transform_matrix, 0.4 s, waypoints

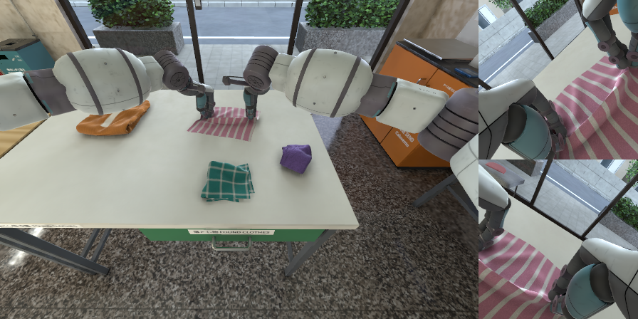R 879 -43 842, 0 1 -100, 100 -5 0, 0, tips 20 48 154, 30 61 154, 7 62 155. L 903 140 819, 0 0 -100, -92 38 0, 0, tips 24 -55 149, 31 -69 153, 6 -70 153. Base. Head 0 48. Camera 245 0 1270, 67 0 -74, 0 -100 0
right matrix: 0.054 0.999 -0.002 0.879 0.999 -0.054 0.007 -0.043 0.007 -0.002 -1.000 0.842; gripper: 0.000; thumb: 0.020 0.048 0.154; index: 0.030 0.061 0.154; middle: 0.007 0.062 0.155
left matrix: -0.382 -0.924 0.002 0.903 -0.924 0.382 -0.002 0.140 0.001 -0.003 -1.000 0.819; gripper: 0.000; thumb: 0.024 -0.055 0.149; index: 0.031 -0.069 0.153; middle: 0.006 -0.070 0.153
base: 0.000 0.000 0.000
head: 0.003 0.838

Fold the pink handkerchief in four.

right matrix: 0.054 0.999 -0.002 0.880 0.999 -0.054 0.007 -0.043 0.007 -0.003 -1.000 0.842; thumb: 0.026 0.084 0.137; index: 0.028 0.040 0.144; middle: 0.007 0.050 0.148
left matrix: -0.382 -0.924 -0.001 0.903 -0.924 0.382 0.000 0.141 0.000 0.001 -1.000 0.815; thumb: 0.025 -0.075 0.140; index: 0.029 -0.049 0.146; middle: 0.007 -0.059 0.150
